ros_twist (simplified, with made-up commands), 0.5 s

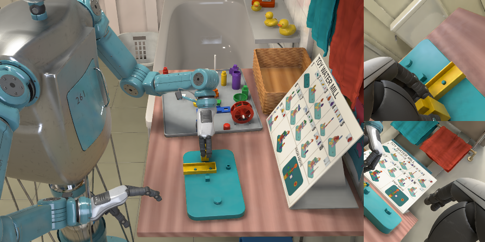R 310 -206 99, 60 30 -74, 66 34 67, 96, tips 15 -12 123, 21 106 124, 4 106 125. L 435 98 60, 1 0 -100, -23 97 0, 19, tips 15 -29 124, 20 -63 125, 4 -64 125. Base. Camera 578 -925 930, -16 79 -59, 98 18 -4

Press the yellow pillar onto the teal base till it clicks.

right_twist: {linear: {x: 0.000, y: 0.000, z: 0.000}, angular: {x: 0.00, y: 0.00, z: 0.00}}
right_gripper: {position: 0.096}
right_thumb: {thumb_x: 0.000, thumb_y: 0.000, thumb_z: 0.000}
right_index: {index_x: 0.000, index_y: 0.000, index_z: 0.000}
right_middle: {middle_x: 0.000, middle_y: 0.000, middle_z: 0.000}
left_twist: {linear: {x: 0.000, y: 0.001, z: -0.045}, angular: {x: 0.02, y: 0.03, z: 0.01}}
left_gripper: {position: 0.003}
left_thumb: {thumb_x: 0.000, thumb_y: 0.000, thumb_z: 0.000}
left_index: {index_x: 0.000, index_y: 0.000, index_z: 0.000}
left_middle: {middle_x: 0.000, middle_y: 0.000, middle_z: 0.000}
cmd_vel: {linear: {x: 0.000, y: 0.000}, angular: {z: 0.000}}
